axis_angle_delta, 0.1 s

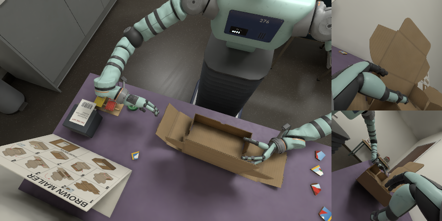R 501 -286 118, 4 46 -88, 8 88 47, 60, tips 13 3 104, 17 76 106, 4 76 105. L 513 117 75, 4 -99 -12, -98 -2 -19, 66, tips 25 -6 107, 18 -83 106, 8 -87 105. Base. Camera 768 -76 850, -36 -19 -91, -34 94 -6

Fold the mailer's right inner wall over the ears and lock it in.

right position: 0.1 0.4 -1.4; rotation: 1.00 -0.09 0.00 2.1; gripper: 5.9; thumb: 0.0 0.0 0.0; index: 0.0 0.0 0.0; middle: 0.0 0.0 0.0
left position: -0.2 -0.1 -0.8; rotation: 0.15 0.99 0.00 0.8; gripper: 7.2; thumb: -1.3 0.6 -0.1; index: 0.0 0.0 0.0; middle: -0.5 0.1 0.0
base: 0.0 0.0 0.0
